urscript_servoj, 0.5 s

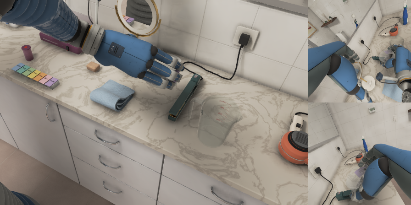R joints 91 -8 49 76 38 83 6, 849 57 214, 74 24 -63, 42 -89 16, 103, tips 26 10 198, 37 138 200, 7 138 199, -22 136 194. L joints 152 -4 1 112 9 -3 -5, 705 232 425, 0 0 -100, -100 0 0, 154, tips 26 17 196, 37 -167 198, 7 -168 200, -22 -169 194. Torso joints 489. Camera 584 -595 742, 25 66 -71, 95 -29 6
servoj([1.5851, -0.1315, 0.8558, 1.3216, 0.6567, 1.4468, 0.1119]) # right
rq_move(85) # right
set_thumb([0.026, 0.010, 0.198]) # right
set_index([0.037, 0.138, 0.200]) # right
set_middle([0.007, 0.138, 0.199]) # right
set_ring([-0.022, 0.136, 0.194]) # right
servoj([2.6591, -0.0703, 0.0240, 1.9555, 0.1602, -0.0524, -0.0865]) # left
rq_move(0) # left
set_thumb([0.026, 0.017, 0.196]) # left
set_index([0.037, -0.167, 0.198]) # left
set_middle([0.007, -0.168, 0.200]) # left
set_ring([-0.022, -0.169, 0.194]) # left
set_torso([0.489])

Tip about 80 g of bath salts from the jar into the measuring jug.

servoj([1.7656, 0.0141, 0.7816, 1.4025, 0.7258, 1.2418, -0.3455]) # right
rq_move(109) # right
set_thumb([0.028, 0.040, 0.197]) # right
set_index([0.037, 0.122, 0.199]) # right
set_middle([0.007, 0.127, 0.198]) # right
set_ring([-0.022, 0.132, 0.194]) # right
servoj([2.6599, -0.0700, 0.0233, 1.9577, 0.1599, -0.0496, -0.0868]) # left
